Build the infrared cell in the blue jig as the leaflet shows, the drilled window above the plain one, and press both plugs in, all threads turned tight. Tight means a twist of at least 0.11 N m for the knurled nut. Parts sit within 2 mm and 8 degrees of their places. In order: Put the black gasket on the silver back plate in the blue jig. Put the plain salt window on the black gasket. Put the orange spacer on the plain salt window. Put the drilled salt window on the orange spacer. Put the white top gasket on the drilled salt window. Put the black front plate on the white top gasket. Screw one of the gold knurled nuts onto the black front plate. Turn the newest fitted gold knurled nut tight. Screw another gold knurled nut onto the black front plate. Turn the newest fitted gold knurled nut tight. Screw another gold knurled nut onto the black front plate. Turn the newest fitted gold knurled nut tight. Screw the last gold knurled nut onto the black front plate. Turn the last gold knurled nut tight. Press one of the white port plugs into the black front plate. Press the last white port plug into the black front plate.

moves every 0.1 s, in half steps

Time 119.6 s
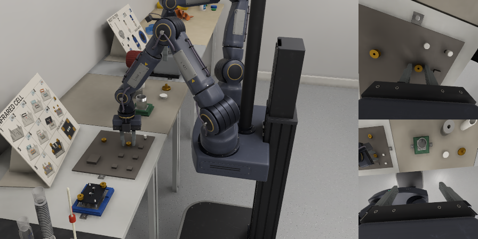C530 R490650650500600500519500598110e565585673 L450724586500600499600500502032e493600578

hold
hold
hold
L500498500501500502480
hold
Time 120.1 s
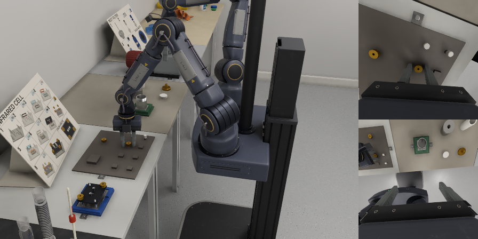C530 R490650650500600500519500598110e565585673 L450725586500600500600500502032e493601578

hold
hold
hold
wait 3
L502486499500500500490
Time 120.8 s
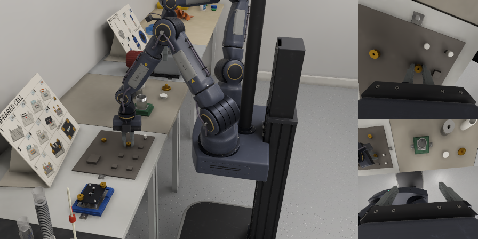C530 R490650650500600500519500598110e565585673 L450725586500600500600500502019e493601578

L501470494500498500500
L496450479500486500500
L489444460502470499500
L477454432502448499500
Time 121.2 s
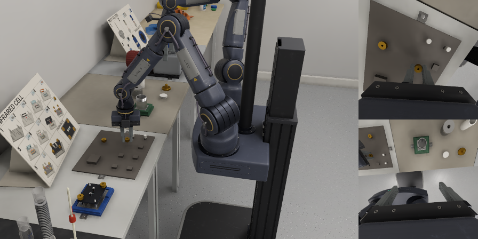C530 R490650650500600500519500598110e565585673 L449716582500600500599500513019e497596574

L470474410500430500500
L467488398500422500500
L466492396500420500500
L467492398500422500500
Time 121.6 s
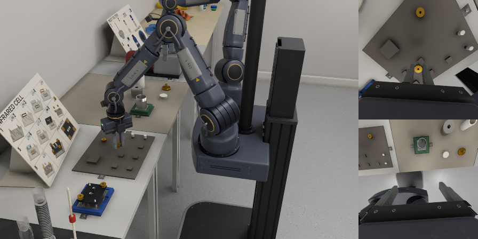C530 R490650650500600500519500598110e565585673 L442713563500600501580500560019e494596569

L466492396497420499500
L466492396497420499500
L466492396500420500500
L467492398501422502500
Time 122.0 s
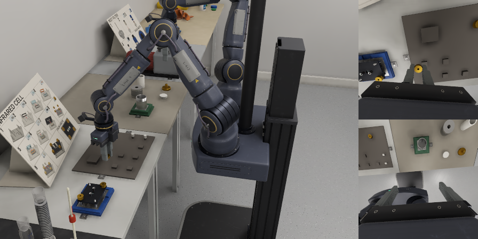C530 R490650650500600500519500598110e565585673 L435711542500600500535500594019e487599566

L466492396498420501500
L467494398498422501500
L470496406500428500500
L476502423500440500500
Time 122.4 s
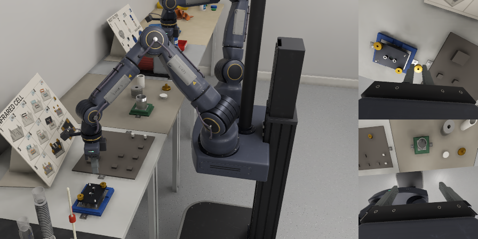C530 R490650650500600500519500598110e565585673 L428710522500600500481500598019e478606561

L481510439500452500500
L491516466498472501500
L497516483
hold
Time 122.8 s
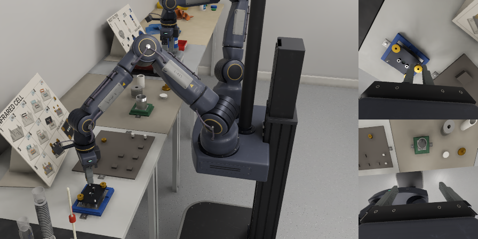C530 R490650650500600500519500598110e565585673 L425713513500600500459500591019e473611558

L501502502501500502500
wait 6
L501498502
hold
hold
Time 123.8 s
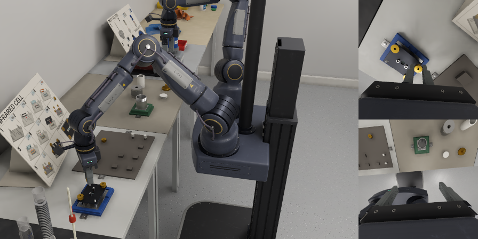C530 R490650650500600500519500598110e565585673 L425713513500600500459500591019e473611558

L503498501
hold
L502502499
L503506498
L503510498
L503510501
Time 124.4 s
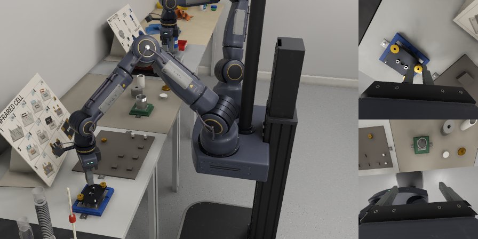C530 R490650650500600500519500598110e565585673 L426715513499600500459500591019e473612558

L503510501
L502508499
hold
hold
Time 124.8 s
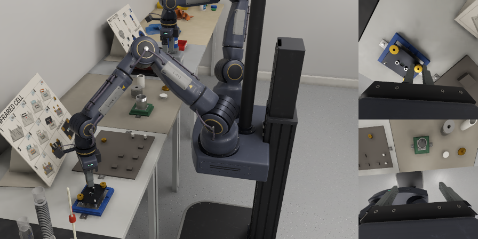C530 R490650650500600500519500598110e565585673 L425716513500600500459500591019e472613558

L503500501
hold
L503500501500508500500
L502500499500546500500
L502500499500588500500
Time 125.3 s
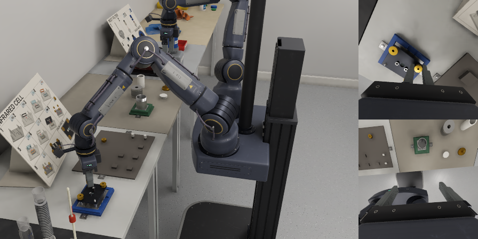C530 R490650650500600500519500598110e565585673 L425716513500600500469500595019e472612556

L502500499500614500500
L502500499500618500500
L502500499500620500500
L502500499500618500500
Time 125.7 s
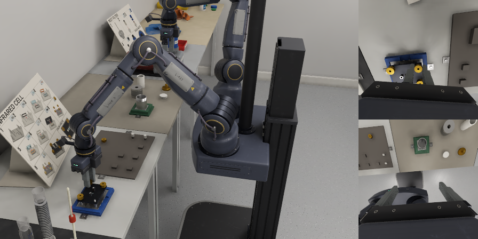C530 R490650650500600500519500598110e565585673 L425716513500600500548500588019e475608548

L502500499500618500500
L502500499500616500500
L502500499500618500500
L502500499500618500500
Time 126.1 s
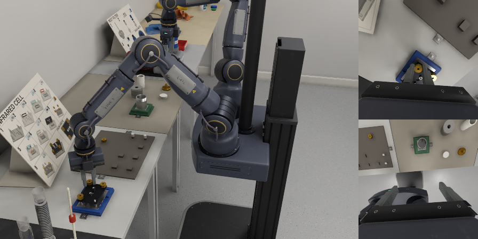C530 R490650650500600500519500598110e565585673 L425716513500600500597500524019e477605539

L502500499500618500500
L502500499500616500500
L502500499500620500500
L502500499500618500500
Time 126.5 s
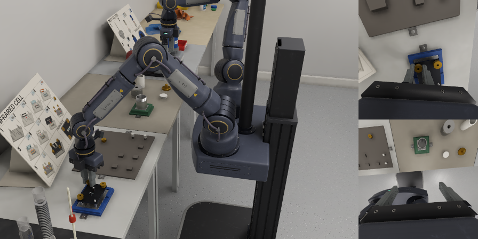C530 R490650650500600500519500598110e565585673 L425716513500600500582500443019e480604531

L502500499500616500500
L502500499500618500500
L502500499500620500500
L502500499500616500500
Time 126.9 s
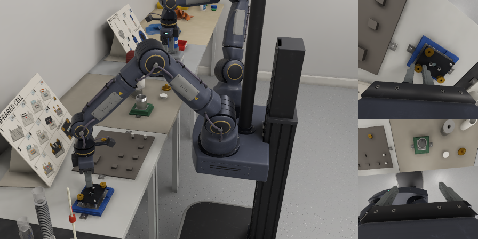C530 R490650650500600500519500598110e565585673 L425716513500600500513500401019e482604523

L503500498500616500500
L503500498500616500500
L503500501500618500500
L503500501500618500500
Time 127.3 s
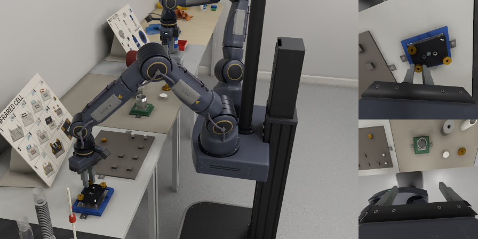C530 R490650650500600500519500598110e565585673 L425717513500600500437500423019e484606517

L503500501500620500500
L503500501500618500500
L502500499500616500500
L502500499500616500500
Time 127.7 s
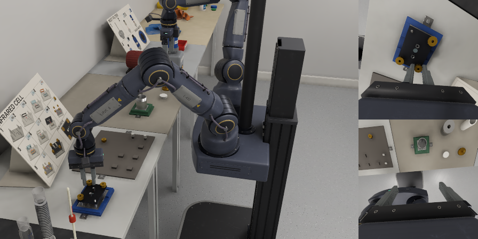C530 R490650650500600500519500598110e565585673 L425717513500600500400500495019e485607510

L502500499500618500500
L502500499500616500500
L502500499500618500500
L502500499500620500500
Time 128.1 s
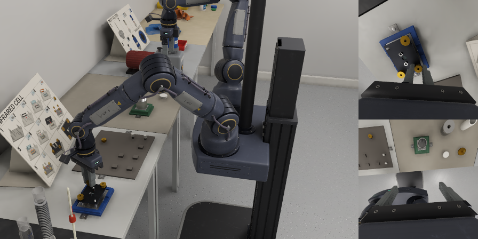C530 R490650650500600500519500598110e565585673 L425717513500600500429500570019e487610505

L502500499500618500500
L502500499500610500510
L502500499501572502509
L500500500501532502500
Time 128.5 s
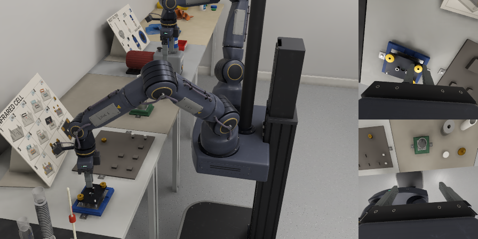C530 R490650650500600500519500598110e565585673 L425717513500600500493500600019e488612500

hold
hold
L503498501500498500500
L504498502500490500500
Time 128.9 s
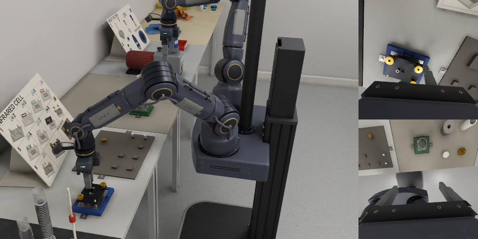C530 R490650650500600500519500598110e565585673 L425717513500600500496500600028e488612500

L503498501500452500500
L501498502500410500500
L500496500500386500500
L501498502500380500500
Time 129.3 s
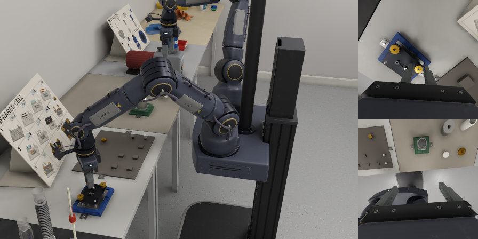C530 R490650650500600500519500598110e565585673 L425717513500600500446500584028e487610503

L500498500500382500500
L503498501500382500500
L502498499500380500500
L503498501500380500500
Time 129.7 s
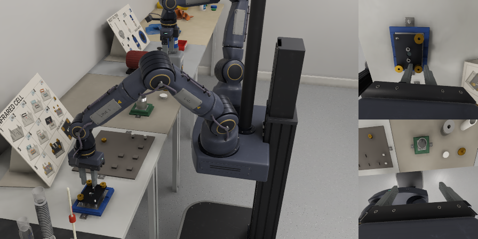C530 R490650650500600500519500598110e565585673 L425717513500600501401500516028e486608509

L501498502499382498500
L501498502500382500500
L502498499500382500500
L502498499500380500500
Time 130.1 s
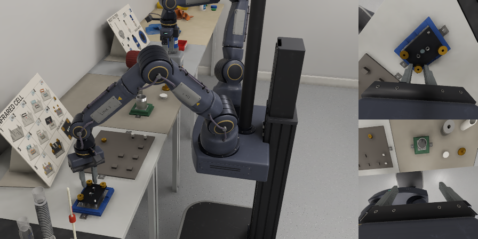C530 R490650650500600500519500598110e565585673 L425717513500600500422500437028e484606515

L503498501500380500500
L501498502500382500500
L503498501500382500500
L503500501500380500500
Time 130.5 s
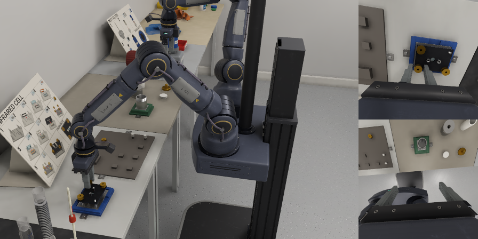C530 R490650650500600500519500598110e565585673 L425717513500600500495500400028e482605521

L503500501500382500500
L503498501500382500500
L500498500500382500500
L503498501500380500500
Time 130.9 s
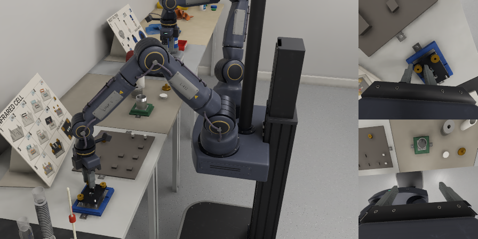C530 R490650650500600500519500598110e565585673 L425717513500600500571500430028e480604528

L503498501500380500500e485504544
L503498501500380500500
L501498502500382500500
L500498500500380500500
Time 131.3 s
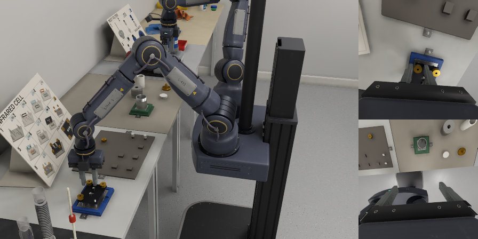C530 R490650650500600500519500598110e565585673 L425717513500600500600500507028e478605537

L500498500500382500500
L503498501500384500500
L503498501500382500500
L503500501500380500500
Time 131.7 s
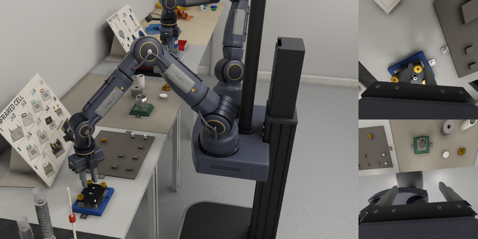C530 R490650650500600500519500598110e565585673 L425716513500600500562499579028e475607546

L503500501498382501500
L503498501498380501500
L503498501500380500500
L503498501500390500484
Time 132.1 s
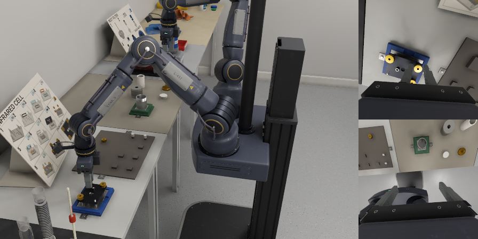C530 R490650650500600500519500598110e565585673 L425716513500600500482500598028e473611554

L500500500500428500500
hold
hold
hold
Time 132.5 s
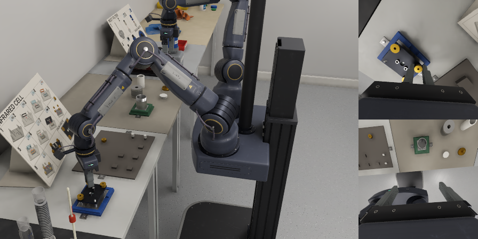C530 R490650650500600500519500598110e565585673 L425717513500600500452500588020e471613557

L503498501
hold
hold
L502498499500546500490
L502498499500592500500
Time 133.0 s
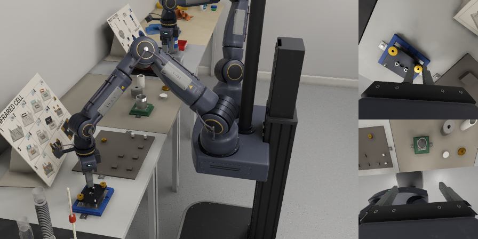C530 R490650650500600500519500598110e565585673 L425717513500600500471500596019e472612556

L502498499500616500500
L502498499501620502500
L502498499501620502500
L502498499500620500500
